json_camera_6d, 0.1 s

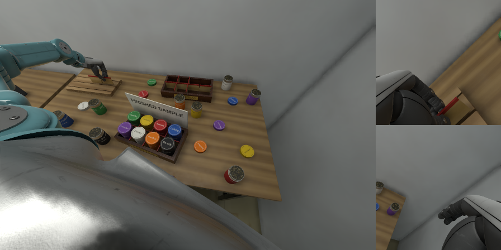R 318 -126 146, 0 55 84, 52 -71 47, 96, tips 15 -12 123, 21 106 124, 4 106 125. L -461 -259 693, 0 54 84, -17 83 -54, 0, tips 15 -40 124, 21 -53 126, 4 -53 125. Base. Head 31 57. Camera 508, 0 -55 -84
{"right": {"position": [0.318, -0.126, 0.146], "rotation": [-0.853, -0.437, 0.285, 0.522, -0.714, 0.467], "gripper": 0.096, "thumb": [0.015, -0.012, 0.123], "index": [0.021, 0.106, 0.124], "middle": [0.004, 0.106, 0.125]}, "left": {"position": [-0.461, -0.259, 0.693], "rotation": [0.985, 0.147, -0.093, -0.174, 0.825, -0.537], "gripper": 0.000, "thumb": [0.015, -0.040, 0.124], "index": [0.021, -0.053, 0.126], "middle": [0.004, -0.053, 0.125]}, "base": [0.000, 0.000, 0.000], "head": [0.549, 0.993]}

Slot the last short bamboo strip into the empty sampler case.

{"right": {"position": [0.318, -0.126, 0.146], "rotation": [-0.853, -0.437, 0.285, 0.522, -0.714, 0.467], "gripper": 0.096, "thumb": [0.015, -0.012, 0.123], "index": [0.021, 0.106, 0.124], "middle": [0.004, 0.106, 0.125]}, "left": {"position": [-0.461, -0.262, 0.689], "rotation": [0.985, 0.147, -0.093, -0.174, 0.825, -0.537], "gripper": 0.000, "thumb": [0.017, -0.053, 0.119], "index": [0.020, -0.045, 0.122], "middle": [0.004, -0.049, 0.123]}, "base": [0.000, 0.000, 0.000], "head": [0.551, 0.991]}
